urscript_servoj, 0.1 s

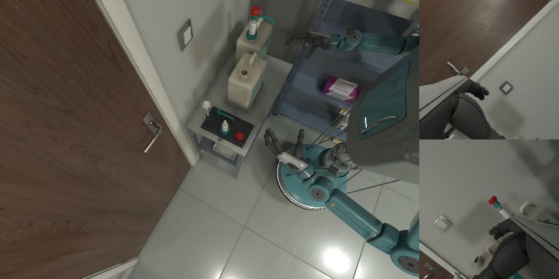R joints -25 27 6 117 95 -12 21, 410 -259 355, 57 82 -7, 82 -57 -7, 96, tips 15 -12 123, 21 106 124, 4 106 125. L joints -22 34 -11 120 -9 14 122, 377 160 401, 35 -93 7, -92 -36 -12, 96, tips 15 12 123, 21 -106 124, 4 -106 125. Torso joints 443. Base. Camera 483 514 1131, 17 -31 -93, -94 -34 -6
servoj([-0.4444, 0.4681, 0.1062, 2.0407, 1.6553, -0.2079, 0.3751]) # right
rq_move(0) # right
set_thumb([0.015, -0.012, 0.123]) # right
set_index([0.021, 0.106, 0.124]) # right
set_middle([0.004, 0.106, 0.125]) # right
servoj([-0.3842, 0.6017, -0.1834, 2.0933, -0.1627, 0.2360, 2.1282]) # left
rq_move(0) # left
set_thumb([0.015, 0.012, 0.123]) # left
set_index([0.021, -0.106, 0.124]) # left
set_middle([0.004, -0.106, 0.125]) # left
set_torso([0.443])
set_base([0.000, 0.000, 0.0000])

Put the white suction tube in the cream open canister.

sync()
